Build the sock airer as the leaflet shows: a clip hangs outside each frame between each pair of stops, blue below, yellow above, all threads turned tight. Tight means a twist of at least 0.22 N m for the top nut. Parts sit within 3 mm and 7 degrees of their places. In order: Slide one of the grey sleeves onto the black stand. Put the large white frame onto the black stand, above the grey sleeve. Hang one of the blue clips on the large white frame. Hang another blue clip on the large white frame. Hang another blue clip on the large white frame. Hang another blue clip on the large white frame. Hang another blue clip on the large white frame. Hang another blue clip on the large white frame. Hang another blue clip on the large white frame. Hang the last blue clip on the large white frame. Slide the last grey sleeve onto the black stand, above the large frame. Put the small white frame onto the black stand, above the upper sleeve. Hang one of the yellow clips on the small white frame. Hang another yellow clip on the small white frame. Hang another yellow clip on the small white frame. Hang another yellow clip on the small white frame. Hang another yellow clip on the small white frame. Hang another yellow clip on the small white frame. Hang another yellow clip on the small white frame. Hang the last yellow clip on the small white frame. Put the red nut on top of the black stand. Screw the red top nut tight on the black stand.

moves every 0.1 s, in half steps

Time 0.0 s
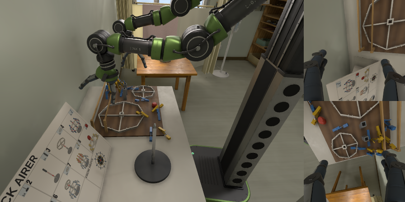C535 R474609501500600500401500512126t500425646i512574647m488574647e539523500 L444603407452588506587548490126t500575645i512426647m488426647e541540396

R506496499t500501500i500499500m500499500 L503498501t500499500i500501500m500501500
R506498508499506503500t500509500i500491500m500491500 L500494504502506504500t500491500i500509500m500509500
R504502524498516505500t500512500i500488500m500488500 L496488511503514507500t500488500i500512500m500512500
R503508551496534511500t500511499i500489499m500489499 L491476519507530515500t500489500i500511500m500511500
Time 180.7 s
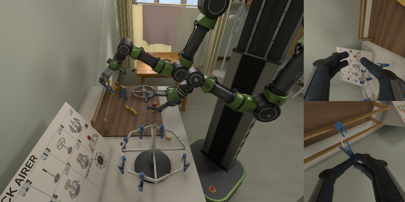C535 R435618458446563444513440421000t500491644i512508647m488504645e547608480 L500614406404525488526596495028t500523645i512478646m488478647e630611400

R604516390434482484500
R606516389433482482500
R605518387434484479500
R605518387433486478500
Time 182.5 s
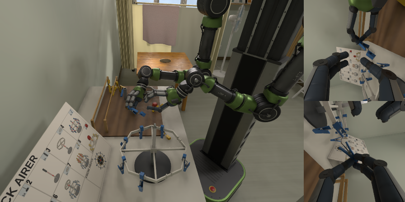C535 R477624412469501405495400500000t500491644i512507646m488502645e578612482 L500614406404525488526596495028t500523645i512478646m488478647e630611400

hold
L504498498
hold
hold
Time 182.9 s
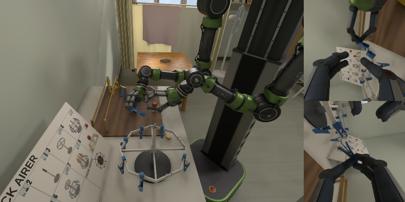C535 R477624412469502405495400500000t500491644i512507646m488502645e578612482 L501614405404525488526596495028t500523645i512478646m488478647e630611400

R503498501497504493500 L518500512503504501500
R503498503494508481500 L534502522506508504500
R506496504487516466500 L552508527513516509500
R507494506483522453500 L551514521520524515500
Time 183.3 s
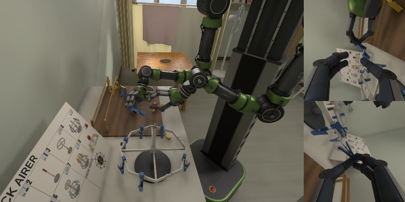C535 R477624413465501406485401504000t500491644i512508647m488502644e578612482 L505614408403524493524597498028t500523645i512478646m488478647e635611399

R507494506480526445500 L522518490527526521500
R505494506481524443500 L484516459526524523500
R502496505483520453500 L459512444520516520500
R502498504488514464500 L457506449513508514500
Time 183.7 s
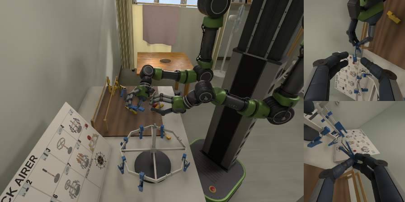C535 R477623414452505412456412519000t500491644i512509647m488502644e580612483 L505617404401512509513599509028t500523645i512478646m488478647e642612397

R501498502493508479500 L473502468
Rt500504499m500499499
L499496498501500502500
L503498501
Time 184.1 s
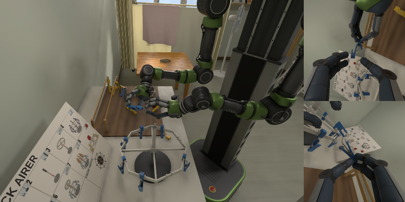C535 R477623414450507414449417523000t500490645i512509647m488501644e581612483 L501617400401509511510599512028t500523645i512478646m488478647e639612397

R503498501
L500500500
L496498500499502498500
L488496499498504496500
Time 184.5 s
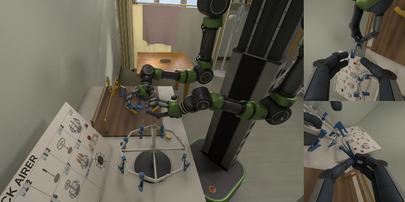C535 R477623414450507414449417523000t500490645i512509647m488501644e581612483 L501617400401508511510599512028t500523645i512478646m488478647e639612397

L478494499498506495500
L471496500497506493500
L470496501498506495500
L475500503
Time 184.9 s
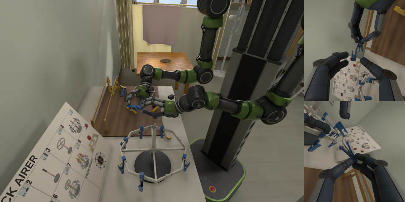C535 R477623414450506414449417523000t500490645i512509647m488501644e581612483 L497617400402512514513599510028t500523645i512478646m488478647e633611396

L481500502
L488500503
L494498501
hold
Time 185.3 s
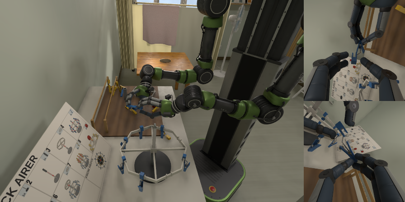C535 R477623414450506414449417523000t500490645i512509647m488501644e581612483 L493617401402513515514598510028t500523645i512478646m488478647e629611396

hold
Rt500505498i500489495
hold
Lt500496500i500504500m500504500
Li500505500m500505500
Lt500496500m500505500
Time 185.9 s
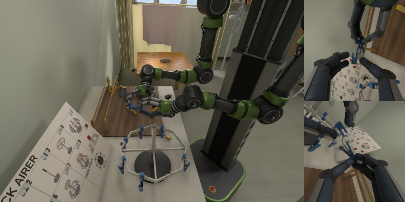C535 R477623414450506414449417523000t500490645i512509647m488501644e581612483 L493617401402513515514598510022t500520645i512481647m488481647e629611396

Lt500496500i500505500m500505500
Lt500496500i500505500m500505500
Lt500496500i500505500m500505500
Lt500496500i500505500m500505500
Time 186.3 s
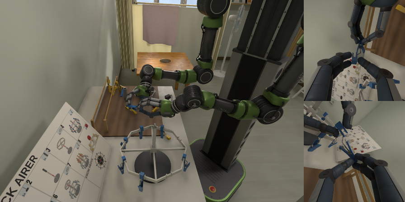C535 R477623414450506414449417523000t500490645i512509647m488501644e581612483 L493617401402513515514598510012t500516645i512486647m488487647e629611396

Lt500496500i500505500m500505500
Lt500501500i500501500m500505500
Lt500501500m500503500
Lt500496499i500503499m500502499
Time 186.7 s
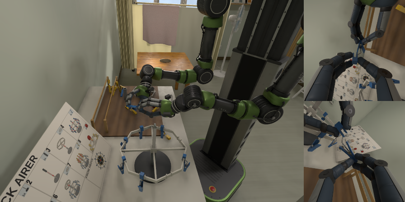C535 R477623414450506414449417523000t500490645i512509647m488501644e581612483 L493617401402513515514598510009t500515646i512488647m488490647e629611396

Lt500491497i500506498m500503498
Lt500492497
Li500506498
Lm500503499
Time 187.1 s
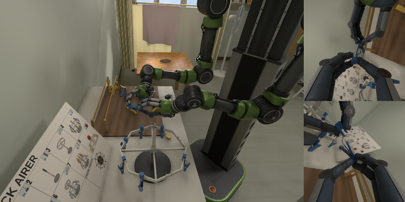C535 R477623414450506414449417523000t500490645i512509646m488501644e581612483 L493617401402513515514598510006t500513645i512488647m488491646e629611396

Lt500495498i500507498
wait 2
Rt500503499i500495498
Rt500501500i500499500 L503500501
Rt500498500i500502500m500502500
Rt500497500i500503500m500503500
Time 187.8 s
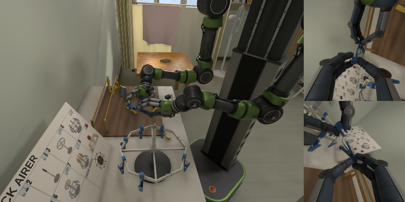C535 R477623414450506414449417523000t500489645i512510647m488501644e581612483 L493617401402513515514598510006t500513645i512488647m488492646e629611396

Rt500496499i500504499m500505500
Rt500492500i500508500m500513502
Rt500491500i500510500m500516502
Rt500493501m500514502
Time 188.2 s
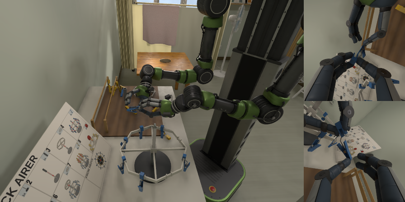C535 R477623414450506414449417523017t500481645i512517647m488512645e581612483 L493617401402513515514598510003t500511644i512489647m488494646e629611396

Rm500509501
Rm500505501 Li500507497m500502499
R505498506t500499500
R511498515
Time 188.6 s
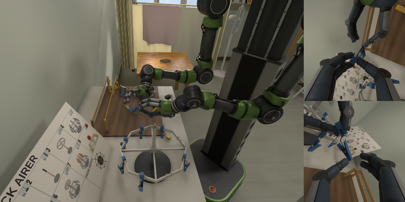C535 R477623414450506414449417523027t500478646i512522647m488521646e581612483 L493617401402513515514598510003t500512644i512489647m488494645e629611396

R518494531501500502500 Lt500495499i500507497
R526492548502500505500
R522486563508496518500 L504490494497500499500
R510478572517492534500 L506476480493502499500t500495498i500508497m500502499
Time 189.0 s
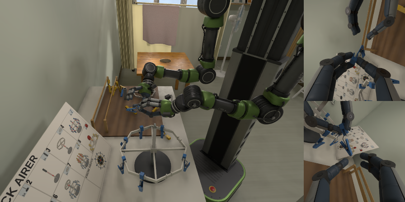C535 R480622420450506414451416523027t500477645i512522647m488522646e585611483 L493617401402513515514598510002t500511645i512489647m488495645e629611396

R495474577526488548500 L511452456487504499500
R485474579533484558500 L515428430479506498500
R477480581538482560500 L519408410472508497500
R476482579540478561500 L523400400467508495500i500509496
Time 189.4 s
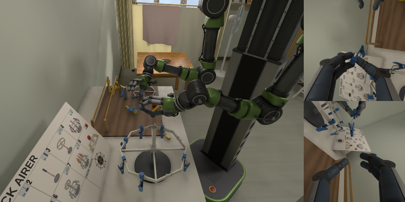C535 R479618435456507410480402503027t500477645i512522647m488522646e585611481 L495606390403516517516599498002t500511645i512489647m488495645e626610394

R476488579544476559500 L527400394464510494500t500495498
R476490579548476557500 L527402389461510491500
R476494579551474554500 L529406384458512488500
R476498579552474551500 L531410383455512487500
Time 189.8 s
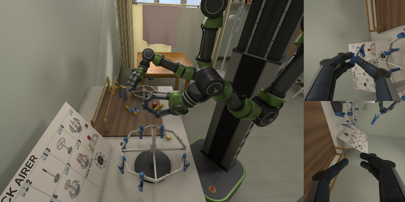C535 R474617449465518408516404475027t500477645i512522647m488522646e578612480 L499590371405525519520595475002t500511645i512489647m488495645e617607388

R477502576554472548500 L534416380451514483500
R477506576557472544500 L535426377447514480500
R479510575558470542500 L539440377444516473500
R479514575561470538500 L541458381442516469500
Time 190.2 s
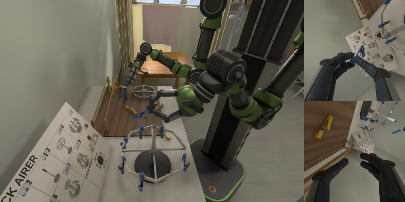C535 R470618463473540412546426452027t500477645i512522647m488522646e572612482 L505578350410541517526580446002t500511645i512489647m488495645e606601378

R480518573562470536500 L542484389443516462500
R480522573564470530500 L542514402444514457500
R479528571565470528500 L542548418446512452500
R479532571566470525500 L539580436448510449500
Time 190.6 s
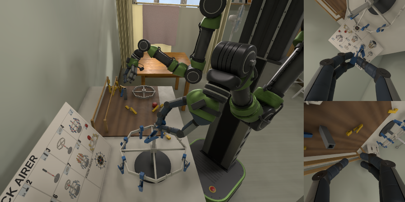C535 R466623476478566428568458440027t500477645i512522647m488522646e567612483 L512579332424565507535550421002t500511645i512489647m488495645e600596371

R481536570567470522500 L537606455455508448500
R481540570570470519500 L534626474462506449500
R480544568571472516500 L530636489468502453500
R479548566572472514500 L525642502474500457500
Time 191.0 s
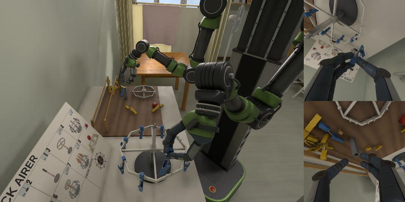C535 R463630487480585452581487443027t500477645i512522647m488522646e566612483 L518596326444583494542521412002t500511645i512489647m488495645e603600377

R481552565572474509500 L519634513480500465500
R481556565570474506500 L512620521486500473500
R484554558563478504500 L506592524491500484500
R489546544552482503500 L501560522
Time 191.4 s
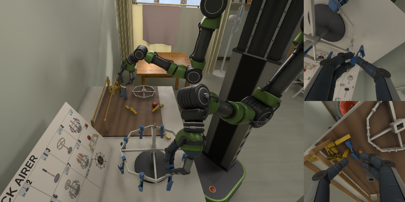C535 R458640501480598492590516460027t500477645i512522647m488522646e568612482 L521621328463591483544501410002t500511645i512489647m488495645e608603383

R495532528536488501500 L499532513
L499512507500500500500
hold
L503500501
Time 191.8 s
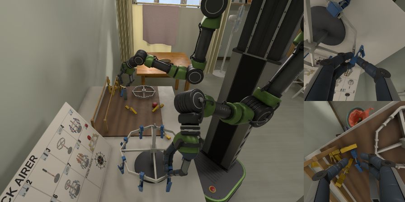C535 R457645505479598507592522467027t500477645i512522647m488522646e569612482 L520625330464592483544500410002t500511645i512489647m488495645e609604384

hold
hold
R501502502 L504498498504492500500
R499508503 L504498498511480500500
R496514502 L504500498522466499500
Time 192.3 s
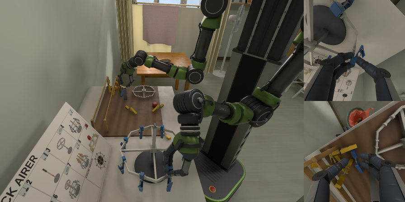C535 R457646505479598507592522467027t500477645i512522647m488522646e569612482 L521625330465592484550504413002t500511645i512489647m488495645e608603383

R496520502 L502500499529456500500
R496522502 L504504500529456500500
R497522503 L504506498522462501500
R499520503500502500500 L504510500513476501500
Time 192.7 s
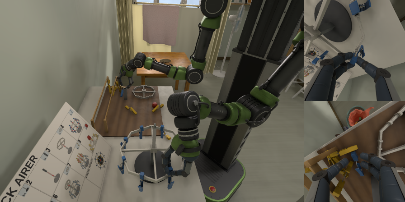C535 R456650505479598507592522467027t500477645i512522647m488522646e568612482 L521626330468594490569516430002t500511645i512489647m488495645e602600380

R499518503 L504514500
R500518500498500501500 L503518501
R498516501 L503520501
R498516501 L501516502
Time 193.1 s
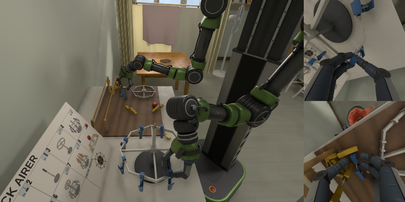C535 R456653505479598506592522467027t500477645i512522647m488522646e568612482 L521629330468594490571517432002t500511645i512489647m488495645e602600379

R499516503 L501512502
R499512503500500500500 L503506501
R499508503502502499500
hold
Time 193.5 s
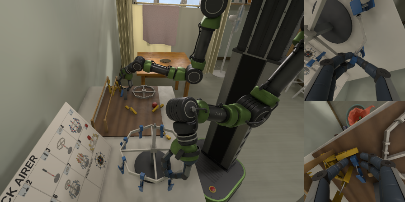C535 R455655506480598506592521467027t500477645i512522647m488522646e568612482 L521631330468594490571517432002t500511645i512489647m488495645e602600379

hold
R502500499
hold
hold
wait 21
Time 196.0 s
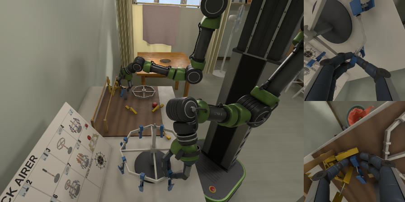C535 R455656506480598507592521466027t500477645i512522647m488522646e567612482 L521631330468594490571517432002t500511645i512489647m488495645e603600379

Li500510495m500502499
hold
hold
hold
hold
hold
hold
hold
hold
hold
hold
hold
hold
hold
hold
hold
hold
hold
hold
Li500509496
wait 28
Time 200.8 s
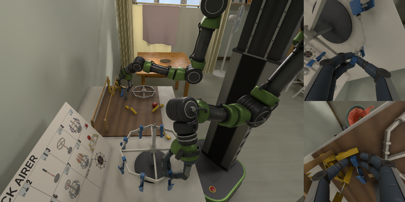C535 R455656506480598507592521466027t500477645i512522647m488522646e567612482 L521631330468594490571517432002t500511645i512489646m488495645e603600379

Rt500505500i500495500m500495500 Lt500497499i500505498m500501500
Lt500499500i500501500m500501500
Rt500505500i500495500m500495500 Lt500501500i500499500m500499500
Rt500505500i500495500m500495500 Lt500503500i500498500m500497500
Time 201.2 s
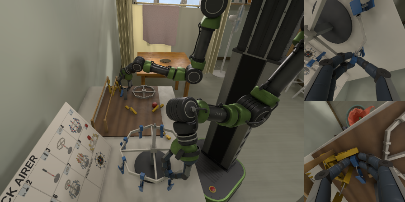C535 R455656506480598507592521466018t500482645i512517647m488517647e567612482 L521631330468594490571517432004t500513645i512488647m488495645e603600379

Rt500505500i500495500m500495500 Lt500504500i500497500m500495500
Rt500505500i500495500m500495500 Lt500507500i500494500m500490501
Rt500501500i500495500m500498500 Lt500508500i500492500m500487501
Rt500503499i500498499m500498499 Li500493500m500489501
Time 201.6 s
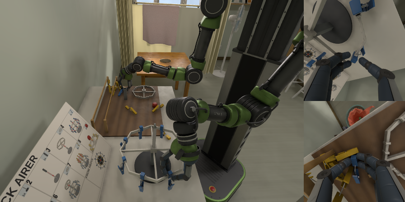C535 R455656506480598507592521466012t500484646i512513647m488514647e567612482 L521631330468594490571517432020t500520645i512481647m488484646e603600379

Rt500506497i500496498m500495498 Lm500492501
Rt500510496i500494497m500493497
R503496501 L503496501
R504494500i500493497 L504490500t500501500
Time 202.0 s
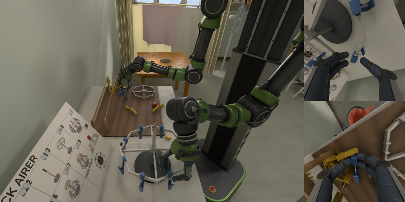C535 R455656506480598507592521466010t500487645i512513647m488514647e567612482 L521631330468594490571517432027t500522645i512478647m488479646e603600379

R504490500497498499500 L507480501
R506484499m500493497 L512470503
R506480499 L514466502
R509478500 L514468502
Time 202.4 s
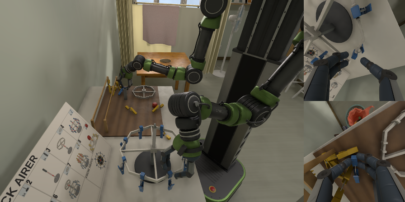C535 R455654506480598506592520467010t500487645i512513647m488514646e567612482 L522627331468594490571517432028t500523645i512478647m488479646e603600379

R509478500 L510476502
R509474500503500501500
R509468500
R512460501503502501500
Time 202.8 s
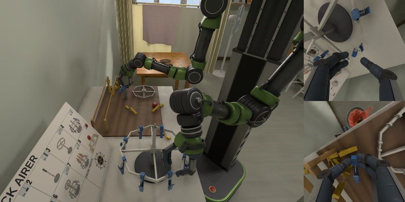C535 R457649506480598507592521467010t500487645i512513647m488514646e568612482 L523624331468594490571517432028t500523645i512478647m488479646e602600379

R514456502502504499500
R514450502
R514446502500504500500
R514442502
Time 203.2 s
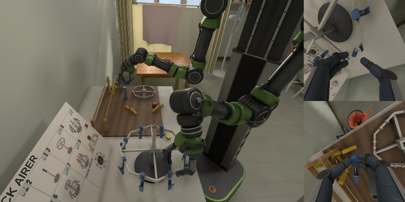C535 R459641506480598507591521465010t500487645i512513647m488514646e569612482 L523624331468594490571517432028t500523645i512478647m488479646e602600379

R517442499
R523442492497498497500
R534442478496496491500
R556444453494494483500
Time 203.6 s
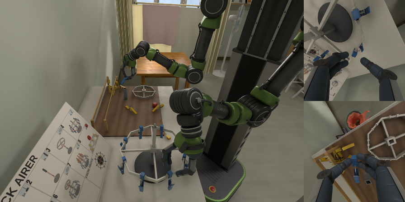C535 R463631504483598506592518466010t500487645i512513646m488514646e568612482 L523624331468594490571517432028t500523645i512478647m488479646e602600379

R576450426495496474500
R593464404496498467500
R598480390497502464500
R595502385498504466500
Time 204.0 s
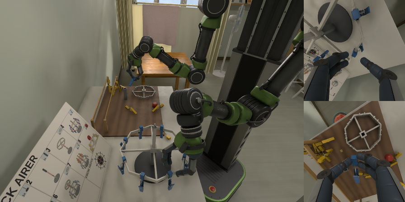C535 R478625488501600504594501466010t500487645i512513646m488514646e570612481 L523624331468594490571517432028t500523645i512478647m488479646e602600379

R584528394499506470500
R562558419500506476500
R538582448500506485500
R519600474 L503498501
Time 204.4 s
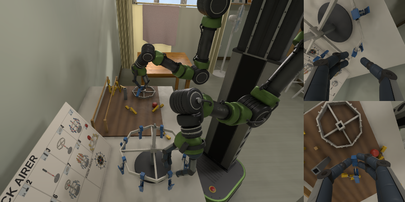C535 R489635474514599504592489463010t500487645i512513646m488514646e574612481 L523624331468594490571517432028t500523645i512478647m488479646e602600379

R509598491
R504582498499500498500
R503556501
R502530499
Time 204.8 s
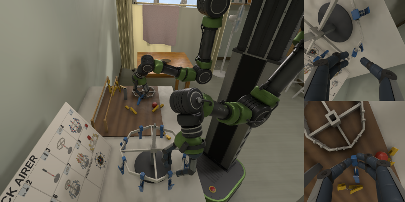C535 R489649474515599503592487463010t500487645i512513646m488514646e579612482 L523624331468594490571517432028t500523645i512478647m488479646e602600379

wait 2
R503498501
hold
R503500501
R503506501
